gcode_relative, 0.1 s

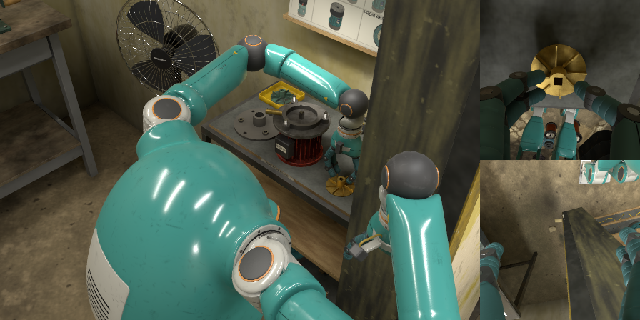R 182 -344 301, 0 0 -100, 0 100 0, 126, tips 0 -75 146, 12 74 147, -12 74 147. L 479 70 61, -1 0 -100, 21 -98 -1, 32, tips 0 24 145, 12 -24 147, -12 -24 146. Base. Camera -272 -660 1024, 38 64 -66, 85 -53 -3

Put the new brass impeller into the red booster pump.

T2 G91 G1 X1.0 Y0.4 Z-5.2 A0.0 B0.0 C0.0 S31.7
